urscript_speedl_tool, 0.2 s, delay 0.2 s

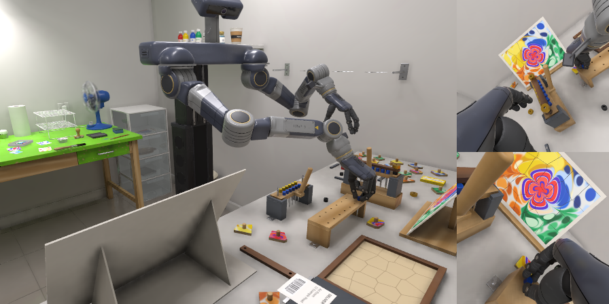R 427 426 888, 0 100 0, 84 0 -54, 5, tips 15 35 125, 24 54 126, 7 56 126, -10 40 66, -22 39 60. L 430 260 1145, 0 100 0, -71 0 70, 96, tips 15 12 123, 21 -106 124, 4 -106 125, -13 -107 122, -28 -104 102. Base. Camera 509, 0 29 96, 100 1 0

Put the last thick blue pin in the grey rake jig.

speedl(in_tool([0.002, 0.000, -0.031, 0.00, 0.00, 0.00]), a=5) # right
rq_move(255) # right
set_thumb([0.005, 0.011, -0.001]) # right
set_index([-0.003, -0.007, -0.005]) # right
set_middle([0.000, 0.000, 0.000]) # right
set_ring([0.000, 0.000, -0.005]) # right
set_little([0.003, 0.000, -0.006]) # right
speedl(in_tool([0.000, 0.000, 0.000, 0.00, 0.00, 0.00]), a=5) # left
rq_move(0) # left
set_thumb([0.000, 0.000, 0.000]) # left
set_index([0.000, 0.000, 0.000]) # left
set_middle([0.000, 0.000, 0.000]) # left
set_ring([0.000, 0.000, 0.000]) # left
set_little([0.000, 0.000, 0.000]) # left
set_base([0.000, 0.000, 0.00])
